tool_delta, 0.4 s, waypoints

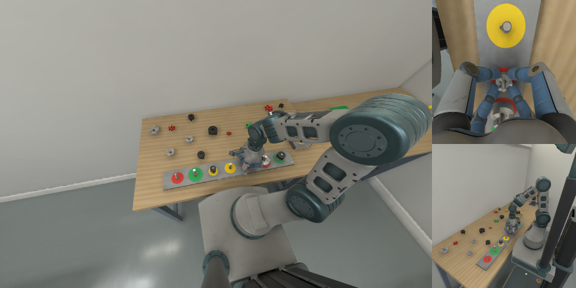R 159 657 325, 0 100 0, 52 0 86, 25, tips 0 -23 156, 22 0 156, 0 22 156, -22 0 156. Base. Head -12 56. Camera 686, 0 83 56, 100 0 0

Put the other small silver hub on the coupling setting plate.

R500500499499499500509t500496500i504500500m500505500r495500500 B500500500 E501499
